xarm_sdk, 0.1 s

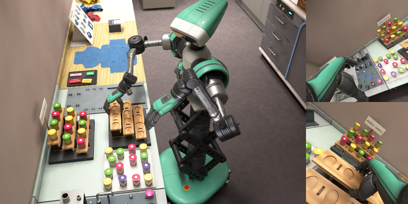R 497 6 143, 0 9 -100, 100 -2 0, 55, tips 15 12 124, 21 83 126, 4 82 125, -12 80 122, -27 83 109. L 344 488 466, 0 0 -100, -100 0 0, 96, tips 15 12 123, 21 -106 124, 4 -106 125, -13 -107 122, -28 -104 102. Base. Camera 564 1362 1297, -16 -76 -63, -97 23 -2
right.set_servo_cartesian([497.4, 6.2, 142.7, -179.9, -5.0, 88.7])
right.set_gripper_position(489)
right.move_thumb(15.4, 11.8, 124.2)
right.move_index(21.3, 82.6, 125.7)
right.move_middle(3.7, 81.5, 125.3)
right.move_ring(-12.4, 80.2, 121.7)
right.move_little(-27.3, 82.8, 109.1)
left.set_servo_cartesian([344.3, 487.9, 465.8, -179.9, 0.1, -90.0])
left.set_gripper_position(850)
left.move_thumb(15.0, 12.0, 123.1)
left.move_index(21.1, -105.7, 124.2)
left.move_middle(4.0, -106.2, 125.3)
left.move_ring(-12.6, -106.9, 121.5)
left.move_little(-28.2, -104.4, 102.2)
base.move(0.0, 0.0, 0.0)

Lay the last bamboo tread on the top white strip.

right.set_servo_cartesian([497.6, 6.2, 139.0, -179.9, -5.0, 88.7])
right.set_gripper_position(361)
right.move_thumb(15.8, 30.4, 122.4)
right.move_index(21.2, 73.8, 125.2)
right.move_middle(4.0, 76.5, 124.6)
right.move_ring(-12.7, 76.4, 121.0)
left.set_servo_cartesian([344.5, 487.8, 465.6, -179.9, 0.0, -90.0])
